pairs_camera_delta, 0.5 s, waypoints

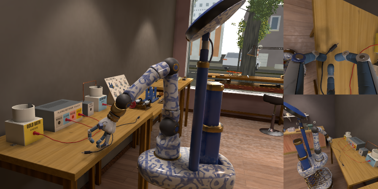R -226 244 1109, -55 83 7, -58 -44 69, 24, tips 0 -20 132, 17 10 133, -17 10 132. Base. Camera 1374, 4 -98 -20

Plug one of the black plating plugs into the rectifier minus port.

position x=-24 y=+43 z=+0 rotation rx=+0.2 ry=-2.5 rz=-1.5 grip=+1 thumb thumb_x=+0 thumb_y=+0 thumb_z=+0 index index_x=+0 index_y=+0 index_z=+0 middle middle_x=+0 middle_y=+0 middle_z=+0 | base forward=+0 left=+0 turn_left=+0.0
